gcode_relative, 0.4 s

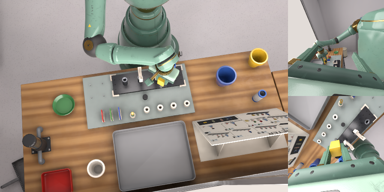R 483 -237 235, 2 0 -100, -89 -45 -1, 29. L 381 103 523, -26 -96 -7, -87 26 -42, 110. Base. Camera 794 -536 1367, -25 17 -96, 54 84 1

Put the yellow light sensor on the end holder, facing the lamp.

T1 G91 G1 X-74.4 Y-58.2 Z-1.2 A0.2 B0.4 C-26.8 S19.3
